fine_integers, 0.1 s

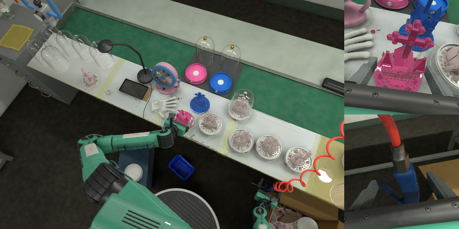R 568 -268 540, 89 12 -44, 15 -99 4, 95. L 520 304 799, 77 16 -61, 21 -98 1, 92. Base. Camera 204 -63 2012, 23 32 -92, 63 -77 -11
56841,-26770,53957,-26183,-2342,-16277,9500,51979,30353,79899,-27321,-2954,-13353,9200,0,0,0

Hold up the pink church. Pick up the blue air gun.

56864,-26757,53925,-26187,-2342,-16283,9500,51957,30355,79925,-27319,-2953,-13356,9200,2,0,0
